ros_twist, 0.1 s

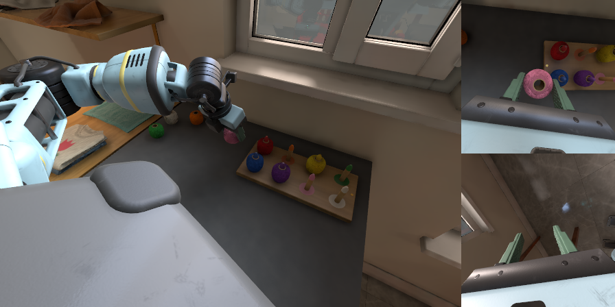R 312 -376 655, 48 0 -87, -87 1 -48, 60. L 508 379 884, 43 4 -90, 10 -99 1, 52. Base. Head 46 46. Camera 186 58 1264, 49 50 -72, 72 -70 0

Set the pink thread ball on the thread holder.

right_twist: {linear: {x: 0.000, y: 0.000, z: 0.000}, angular: {x: 0.00, y: 0.00, z: 0.00}}
right_gripper: {position: 0.060}
left_twist: {linear: {x: 0.045, y: -0.131, z: 0.004}, angular: {x: 0.00, y: 0.00, z: -0.27}}
left_gripper: {position: 0.050}
cmd_vel: {linear: {x: 0.000, y: 0.000}, angular: {z: 0.00}}
head: {pan: 0.00, tilt: 0.00}
